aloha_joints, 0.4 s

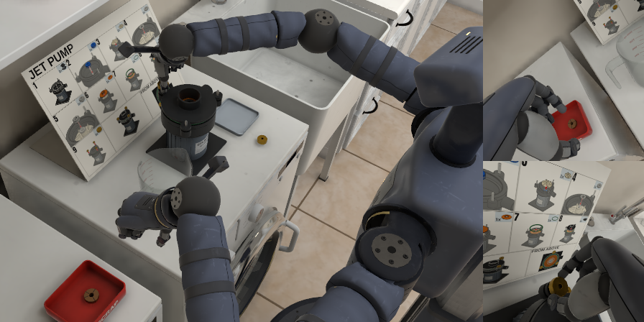R joints 101 2 -101 51 69 -92 95, 699 -66 183, 0 0 -100, 67 -74 0, 14, tips 16 25 125, 16 64 125, 6 45 62, -10 42 56, -22 42 51. L joints 88 80 -69 127 74 -80 47, 462 322 216, 0 0 -100, -100 0 0, 25, tips 14 -19 125, 15 -74 125, 7 -43 74, -10 -40 66, -22 -39 60. Torso joints 672. Base. Camera 119 760 1059, 26 -61 -75, -87 -49 11
[1.529, 1.401, -1.201, 2.221, 1.294, -1.390, 0.826, 0.26, 0.014, -0.019, 0.125, 0.015, -0.074, 0.125, 0.007, -0.043, 0.074, -0.010, -0.040, 0.066, -0.022, -0.039, 0.060, 1.762, 0.030, -1.771, 0.886, 1.200, -1.607, 1.662, 0.15, 0.016, 0.025, 0.125, 0.016, 0.064, 0.125, 0.006, 0.045, 0.062, -0.010, 0.042, 0.056, -0.022, 0.042, 0.051, 0.672, 0.000, 0.000, 0.000]

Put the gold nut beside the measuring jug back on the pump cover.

[1.529, 1.401, -1.201, 2.221, 1.294, -1.390, 0.826, 0.27, 0.015, -0.019, 0.125, 0.015, -0.074, 0.125, 0.007, -0.043, 0.074, -0.010, -0.041, 0.066, -0.021, -0.039, 0.060, 1.760, 0.029, -1.772, 0.885, 1.199, -1.606, 1.664, 0.22, 0.015, 0.022, 0.125, 0.016, 0.070, 0.125, 0.006, 0.044, 0.070, -0.010, 0.041, 0.062, -0.021, 0.040, 0.054, 0.672, 0.000, 0.000, 0.000]
